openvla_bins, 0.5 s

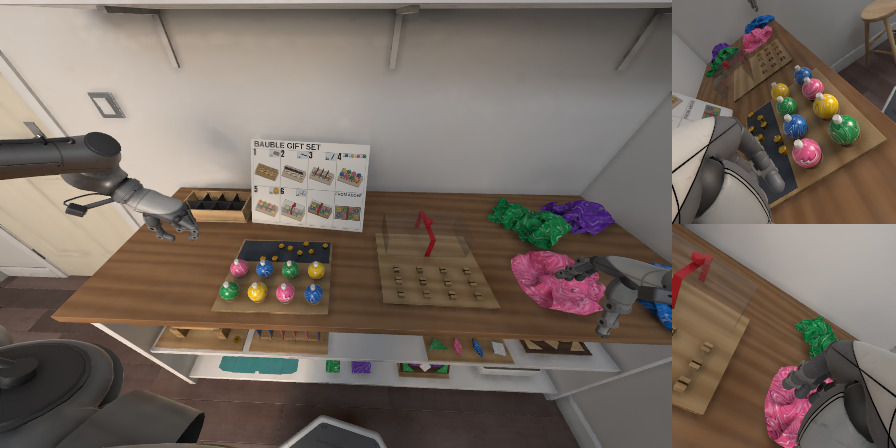R 491 152 449, 0 74 67, 24 -65 72, 104, tips 9 -10 133, 25 112 135, 6 113 135, -11 113 131. L -416 41 607, -1 74 68, -100 3 -4, 20, tips 15 -25 122, 17 -75 124, 7 -47 80, -11 -44 71. Base. Head 14 42. Camera 1373, 0 -74 -67

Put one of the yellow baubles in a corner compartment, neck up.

128 128 128 128 128 128 255 128 128 128 128 128 128 128 128 128 128 128 128 182 147 116 128 155 152 35 128 125 128 129 132 127 128 128 128 128 128 128 128 128 128 128 128
